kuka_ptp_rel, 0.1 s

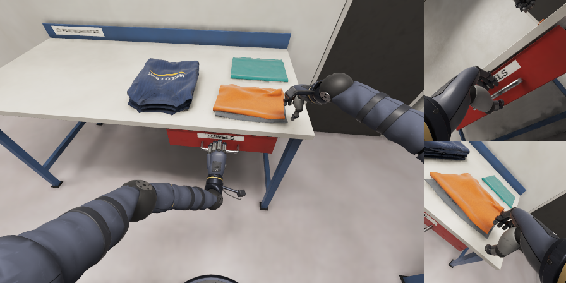R joints 74 42 -77 80 54 -50 35, 707 -220 902, 14 3 -99, 97 18 15, 55, tips 15 12 125, 21 82 125, 4 82 126, -13 82 121, -27 85 110. L joints 48 0 -116 41 -48 -78 143, 655 17 706, 90 -2 -43, -43 0 -90, 37, tips 15 -21 125, 21 -72 126, 4 -73 125, -12 -73 122, -28 -75 109. Torso joints 650. Base. Head 6 49. Camera 128 7 1358, 66 7 -75, 10 -100 0

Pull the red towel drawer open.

R: GRIP(55.5)
L: PTP_REL {A1 -0.05, A2 -0.20, A3 0.01, A4 -0.68, A5 -0.06, A6 0.34, A7 0.34}
L: GRIP(36.4)
